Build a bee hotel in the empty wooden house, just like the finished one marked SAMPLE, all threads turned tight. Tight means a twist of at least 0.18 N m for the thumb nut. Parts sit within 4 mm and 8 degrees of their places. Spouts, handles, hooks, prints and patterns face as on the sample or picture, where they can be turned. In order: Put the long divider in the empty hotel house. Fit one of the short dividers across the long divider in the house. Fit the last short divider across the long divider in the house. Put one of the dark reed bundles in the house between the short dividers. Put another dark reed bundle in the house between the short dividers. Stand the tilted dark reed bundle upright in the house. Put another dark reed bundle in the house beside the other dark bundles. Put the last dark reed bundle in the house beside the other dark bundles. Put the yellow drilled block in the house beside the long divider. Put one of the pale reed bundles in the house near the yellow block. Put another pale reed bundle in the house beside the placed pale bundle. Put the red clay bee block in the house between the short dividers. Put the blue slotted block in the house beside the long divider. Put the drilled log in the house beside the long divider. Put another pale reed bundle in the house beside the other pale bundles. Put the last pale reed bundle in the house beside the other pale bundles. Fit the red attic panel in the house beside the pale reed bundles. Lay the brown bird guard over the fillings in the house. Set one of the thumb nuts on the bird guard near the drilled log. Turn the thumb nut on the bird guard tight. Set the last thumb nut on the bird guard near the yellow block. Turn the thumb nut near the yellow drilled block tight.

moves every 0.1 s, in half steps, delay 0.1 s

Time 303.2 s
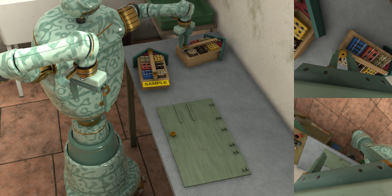C542 R450706476500600500413500550110e382676483 L543794679501600499578500563024e475755703

L500500500500494500510
L500500500500456500500e499490504
L500500500500416500500e499478509
L499500502500398500500
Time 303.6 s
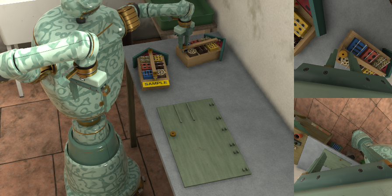C542 R450706476500600500413500550110e382676483 L543794679501600499568500573034e475754703

L499500502500396500500e497468512
L499500502500396500500
L500498500500394500500e501468510
L500498500500394500500
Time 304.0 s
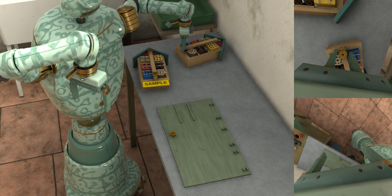C542 R450706476500600500413500550110e382676483 L543794679501600499497501600034e475746706

L499500502500396500500e502466508
L499500502500396500500e500470507
L500498500500396500500e506474506
L500498500500396500500
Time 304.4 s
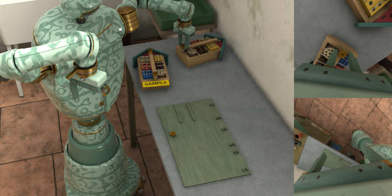C542 R450706476500600500413500550110e382676483 L543794679501600500426501567034e475739708

L500500500500394500500e504468505
L498500499500396500500e502472504
L498498499500396500500e502470504
L499498502500396500500e502468504
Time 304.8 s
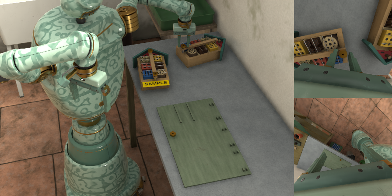C542 R450706476500600500413500550110e382676483 L543794679501600500400501493034e476732709

L499500502500396500500e503472502
L500500500500394500500e503472502
L500498500500394500500e504472501
L500498500500396500500
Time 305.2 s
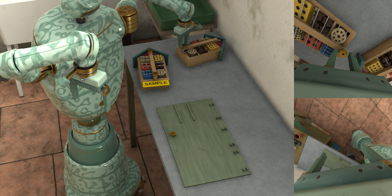C542 R450706476500600500413500550110e382676483 L543794679501600500435501424034e477725709

L500500500498396499500e506472499
L500500500498396499500e503478499
L499498502500396500500e506476499
L499498502500396500500
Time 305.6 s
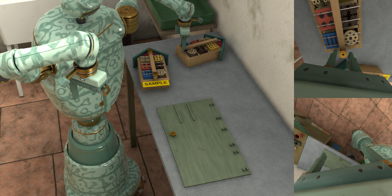C542 R450706476500600500413500550110e382676483 L543794679501600500510500400034e479719709

L500500500500394500500e509472497
L500500500500394500500
L500498500498396499500e505476496
L497498501498396499500
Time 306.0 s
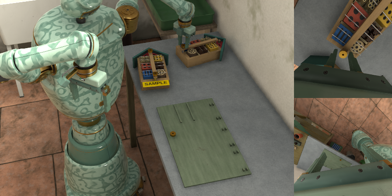C542 R450706476500600500413500550110e382676483 L543794679500600500578500438034e481712708

L497500501500410500481e508482496
L500500500500484500500
L500500500500564500500e492518504
L500500500500600500500
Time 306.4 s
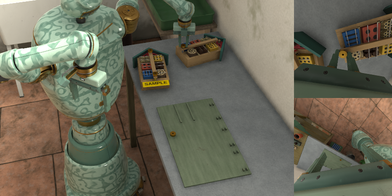C542 R450706476500600500413500550110e382676483 L543794679500600500599500484024e482709707

L500500500500608500500e492530504
L500500500500608500500
L500500500500606500500e489532505
L500500500500606500500
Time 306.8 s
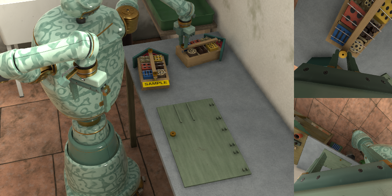C542 R450706476500600500413500550110e382676483 L543794679500600500558500419024e480715708

L499500502500602500500e494528501
L499500502500576500500
L500500500500550500500
L500500500500538500500e497514501
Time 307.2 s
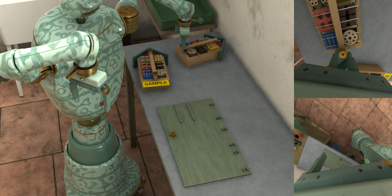C542 R450706476500600500413500550110e382676483 L543794679501600500491500400024e478720709

L500500500500534500500
L500500500500534500500
L500500500500540500500e497512501
L499500502500566500500
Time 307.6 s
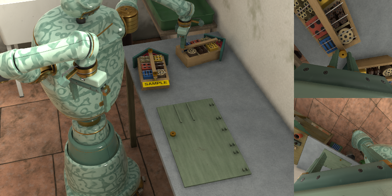C542 R450706476500600500413500550110e382676483 L543794679501600500464500407024e478722709

L499500502500592500500e493528500
L499500502500604500500
L500500500500600500500e497532498
L500500500500576500500
